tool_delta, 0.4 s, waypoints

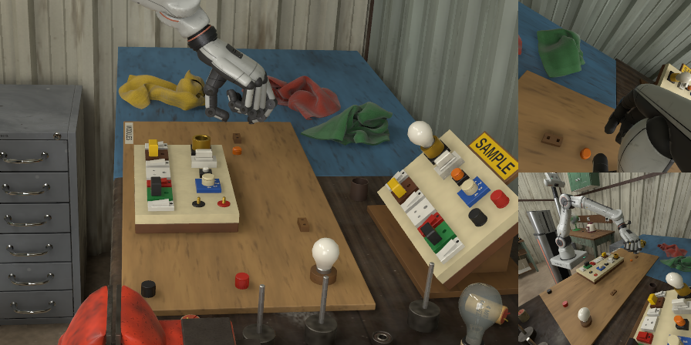R -5 671 1741, 0 100 0, 99 0 -13, 22, tips 23 35 156, 24 95 157, 9 62 105, -14 58 94, -30 56 84. Base. Camera 755, 2 41 91, 100 -6 0

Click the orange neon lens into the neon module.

R498498562500500500497t501502499i500499499m500500500r500499500l500500500 B500500500
